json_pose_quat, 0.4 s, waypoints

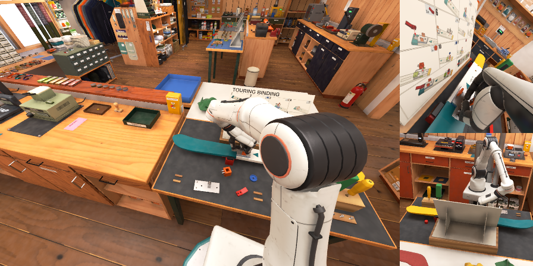R 553 153 90, -1 -6 -100, 24 -97 5, 0, tips 25 53 155, 26 77 157, 9 63 92, -14 60 81, -31 58 74. Base. Camera 18 187 699, 66 25 -70, 36 -93 0
{"arm": {"position": [0.553, 0.153, 0.090], "rotation": [0.029, 0.992, 0.123, -0.009], "gripper": 0.000, "thumb": [0.025, 0.053, 0.155], "index": [0.026, 0.077, 0.157], "middle": [0.009, 0.063, 0.092], "ring": [-0.014, 0.060, 0.081], "little": [-0.031, 0.058, 0.074]}, "base": [0.000, 0.000, 0.000]}

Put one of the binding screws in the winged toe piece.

{"arm": {"position": [0.553, 0.154, 0.084], "thumb": [0.025, 0.054, 0.155], "index": [0.026, 0.076, 0.157], "ring": [-0.014, 0.061, 0.081], "little": [-0.030, 0.058, 0.075]}}
